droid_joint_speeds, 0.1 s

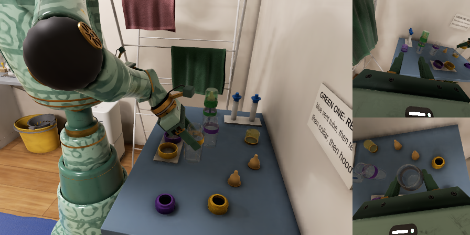R joints -23 73 -27 133 16 -80 -58, 297 -399 137, 58 -30 -76, -45 -89 1, 54. L joints -33 20 -16 121 96 -18 96, 306 100 172, 76 -63 -16, -64 -77 0, 40. Torso joints 455. Base. Camera 24 -865 502, 36 80 -48, 91 -41 2

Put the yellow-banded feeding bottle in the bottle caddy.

[0.22, -0.73, -0.43, 0.24, -0.21, -0.62, -0.39, 0.58, 0.00, 0.00, 0.00, 0.00, 0.00, 0.00, 0.00, 0.64, 0.000, 0.000, 0.000, 0.00]
